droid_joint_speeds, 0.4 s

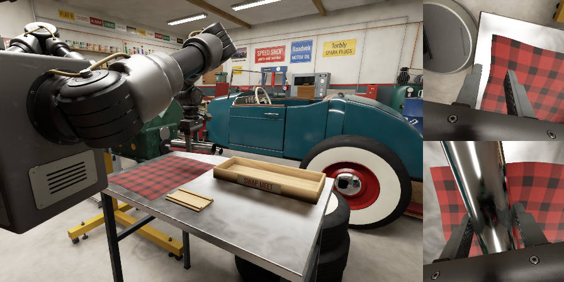R joints 114 13 -123 85 -65 26 73, 584 -159 109, 0 0 -100, -100 4 0, 52. L joints 125 14 -117 131 -55 14 99, 384 117 121, 0 0 -100, 97 -26 0, 30. Torso joints 637. Base. Camera -202 -553 357, 90 35 -25, 36 -93 -1

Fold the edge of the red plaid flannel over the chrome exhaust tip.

[0.01, 0.01, 0.01, 0.04, 0.00, -0.01, 0.02, 0.62, 0.01, -0.01, 0.01, 0.01, 0.00, 0.00, 0.02, 0.73, 0.000, 0.001, 0.000, 0.001]
